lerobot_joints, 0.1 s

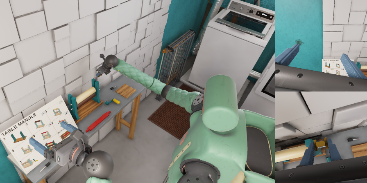R joints 31 46 -12 104 -146 94 34, 834 -534 1054, 51 -18 -84, -33 -94 0, 33. L joints 66 78 -31 143 48 -59 -137, 612 309 1480, 96 -26 -7, -27 -93 -25, 110. Torso joints 753. Base. Camera 270 654 2090, 16 -73 -67, -94 -31 11
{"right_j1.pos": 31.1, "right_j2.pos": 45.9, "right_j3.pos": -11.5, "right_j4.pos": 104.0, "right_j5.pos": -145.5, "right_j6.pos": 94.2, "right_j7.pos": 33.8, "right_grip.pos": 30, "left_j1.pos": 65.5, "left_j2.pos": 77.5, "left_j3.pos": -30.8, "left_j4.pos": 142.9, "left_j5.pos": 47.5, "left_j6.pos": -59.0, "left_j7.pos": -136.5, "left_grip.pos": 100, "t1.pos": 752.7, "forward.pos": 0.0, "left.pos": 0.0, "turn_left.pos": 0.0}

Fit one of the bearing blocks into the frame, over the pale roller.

{"right_j1.pos": 33.8, "right_j2.pos": 45.8, "right_j3.pos": -15.6, "right_j4.pos": 104.4, "right_j5.pos": -144.9, "right_j6.pos": 94.3, "right_j7.pos": 36.1, "right_grip.pos": 0, "left_j1.pos": 65.5, "left_j2.pos": 77.6, "left_j3.pos": -30.8, "left_j4.pos": 142.9, "left_j5.pos": 47.5, "left_j6.pos": -58.9, "left_j7.pos": -136.4, "left_grip.pos": 100, "t1.pos": 753.4, "forward.pos": 0.0, "left.pos": 0.0, "turn_left.pos": 0.0}
